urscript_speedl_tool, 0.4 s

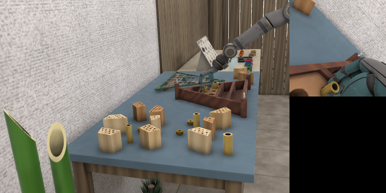R 276 419 1482, -6 100 -3, -94 -5 35, 11, tips 14 26 104, 22 52 107, 6 46 104. Base. Camera 491, -2 28 96, 100 8 0

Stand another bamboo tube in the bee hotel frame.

speedl(in_tool([0.007, 0.006, -0.114, 0.00, 0.00, 0.00]), a=5)
rq_move(181)
set_thumb([-0.001, -0.013, 0.001])
set_index([0.000, 0.015, -0.002])
set_middle([0.000, 0.020, 0.000])
set_base([0.000, 0.000, 0.000])
